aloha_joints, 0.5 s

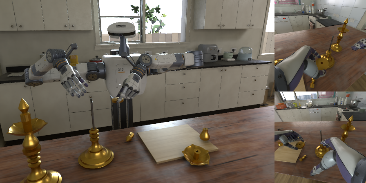R joints -33 86 62 127 100 -63 61, 441 -287 269, 10 63 -77, 99 -16 0, 96, tips 15 -12 123, 21 106 124, 4 106 125, -13 107 122, -28 104 102. L joints 105 20 -91 105 69 -50 101, 516 -145 226, -10 -62 -78, -99 17 -1, 30, tips 14 -16 124, 14 -77 125, 6 -45 63, -10 -42 56, -22 -42 51. Torso joints 667. Base. Camera 1337 -302 505, -92 28 -29, 29 96 -2
[1.835, 0.347, -1.594, 1.826, 1.198, -0.876, 1.769, 0.31, 0.014, -0.016, 0.124, 0.014, -0.077, 0.125, 0.006, -0.045, 0.063, -0.010, -0.042, 0.056, -0.022, -0.042, 0.051, -0.571, 1.509, 1.081, 2.218, 1.743, -1.101, 1.069, 1.00, 0.015, -0.012, 0.123, 0.021, 0.106, 0.124, 0.004, 0.106, 0.125, -0.013, 0.107, 0.122, -0.028, 0.104, 0.102, 0.667, 0.000, 0.000, 0.000]

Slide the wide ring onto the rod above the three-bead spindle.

[1.911, 0.067, -1.490, 1.307, 1.494, -0.931, 1.411, 0.15, 0.016, -0.045, 0.117, 0.018, -0.048, 0.117, 0.006, -0.045, 0.063, -0.010, -0.041, 0.057, -0.021, -0.041, 0.051, -0.570, 1.509, 1.082, 2.216, 1.746, -1.102, 1.067, 1.00, 0.015, -0.012, 0.123, 0.021, 0.106, 0.124, 0.004, 0.106, 0.125, -0.013, 0.107, 0.122, -0.028, 0.104, 0.102, 0.667, 0.000, 0.000, 0.000]
